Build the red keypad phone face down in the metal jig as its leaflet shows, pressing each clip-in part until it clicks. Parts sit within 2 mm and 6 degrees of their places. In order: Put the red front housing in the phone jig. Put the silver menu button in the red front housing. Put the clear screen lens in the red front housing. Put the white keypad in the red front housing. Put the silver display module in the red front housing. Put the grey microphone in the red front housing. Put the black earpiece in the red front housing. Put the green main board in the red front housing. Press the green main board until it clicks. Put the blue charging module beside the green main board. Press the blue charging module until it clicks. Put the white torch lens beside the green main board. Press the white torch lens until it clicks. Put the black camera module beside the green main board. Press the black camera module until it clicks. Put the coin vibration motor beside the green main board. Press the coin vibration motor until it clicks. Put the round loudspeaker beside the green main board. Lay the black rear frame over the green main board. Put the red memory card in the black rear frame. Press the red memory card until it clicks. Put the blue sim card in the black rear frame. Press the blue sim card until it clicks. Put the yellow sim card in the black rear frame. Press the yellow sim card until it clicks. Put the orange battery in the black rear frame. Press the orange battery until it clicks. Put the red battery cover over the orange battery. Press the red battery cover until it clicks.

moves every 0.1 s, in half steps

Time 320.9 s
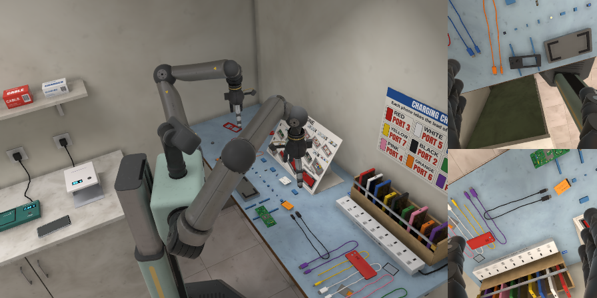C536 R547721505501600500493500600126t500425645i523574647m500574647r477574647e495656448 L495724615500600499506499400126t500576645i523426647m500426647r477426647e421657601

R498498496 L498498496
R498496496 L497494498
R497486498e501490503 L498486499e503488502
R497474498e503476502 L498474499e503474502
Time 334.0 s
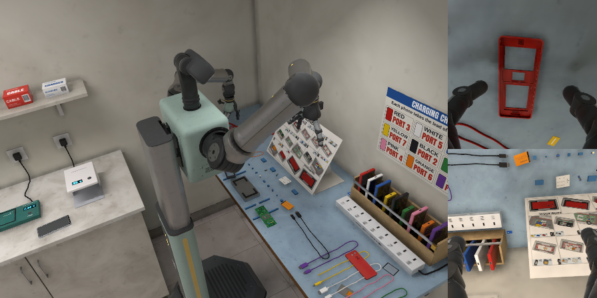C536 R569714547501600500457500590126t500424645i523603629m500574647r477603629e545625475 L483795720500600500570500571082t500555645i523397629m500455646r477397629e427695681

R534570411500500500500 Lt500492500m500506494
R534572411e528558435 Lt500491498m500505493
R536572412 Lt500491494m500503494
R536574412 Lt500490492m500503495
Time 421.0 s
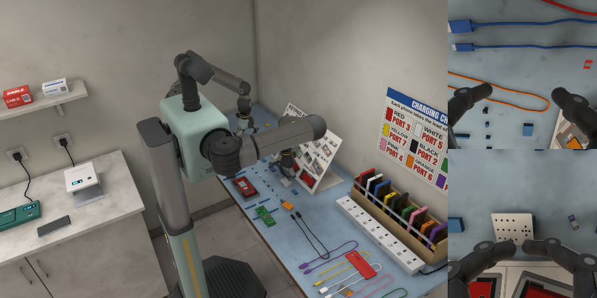C536 R549798584500600500449500586004t500485629i523602629m500506631r477599632e564687523 L505787657500600500590500543064t500541640i523399630m500460641r477397629e444679681

Rt500501500m500506500r500504496
Rt500497500m500510500
Rt500492500m500513500
Rt500489499m500513500
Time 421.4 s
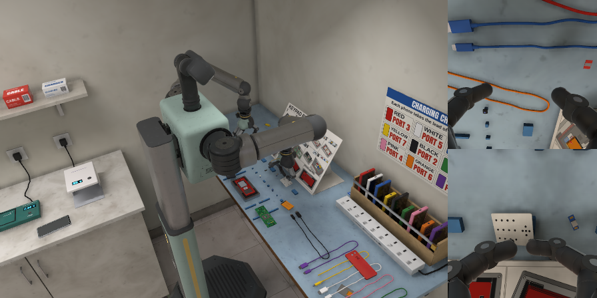C536 R549798584500600500449500586012t500484630i523602629m500513631r477599632e564687523 L505787657500600500590500543064t500541640i523399630m500460641r477397629e444679681

Rt500488499m500513500
Rt500488500m500513500
Rt500488501m500512501
hold
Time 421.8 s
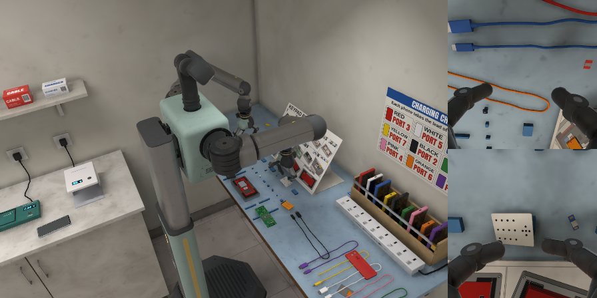C536 R549798584500600500449500586039t500472629i523602629m500528631r477599632e564687523 L505787657500600500590500543064t500541640i523399630m500460641r477397629e444679681

Rm500504500
hold
hold
hold
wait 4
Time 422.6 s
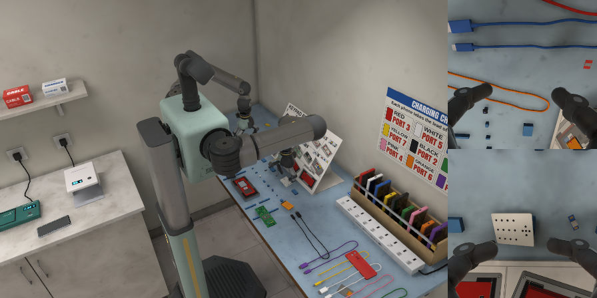C536 R549798584500600500449500586049t500466630i523602629m500532631r477599632e564687523 L505787657500600500590500543064t500541640i523399630m500460641r477397629e444679681

R502496488517498507500
R506494480534496513500e535506396
R509498475537498515500e531512387
R508502477534498513500
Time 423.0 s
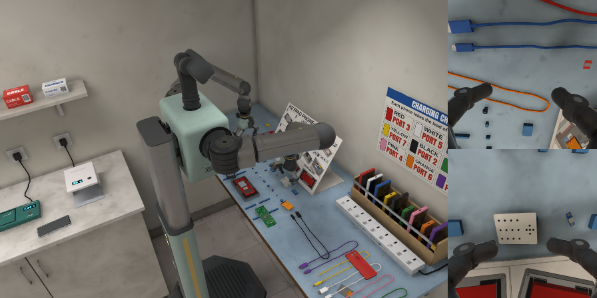C536 R550798582493598518448481583049t500466630i523602629m500532631r477599632e569688506 L505787657500600500590500543064t500541640i523399630m500460641r477397629e444679681

R504502488521498507500
R499500497508500502500
hold
hold
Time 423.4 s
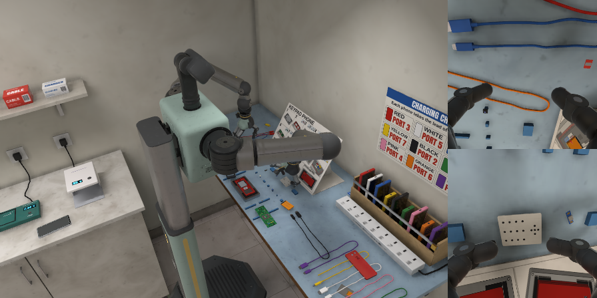C536 R550798581489596527448471580049t500466630i523602629m500532631r477599632e571691498 L505787657500600500590500543064t500541640i523399630m500460641r477397629e444679681

hold
hold
hold
hold
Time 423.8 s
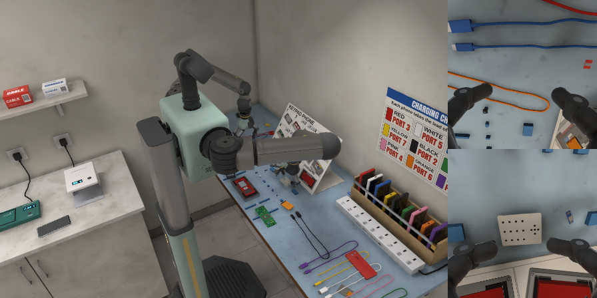C536 R550798581489596527448471581049t500466630i523602629m500532631r477599632e571691498 L505787657500600500590500543064t500541640i523399630m500460641r477397629e444679681

R499510502
R498524504
R496524503498500499500
R496516503
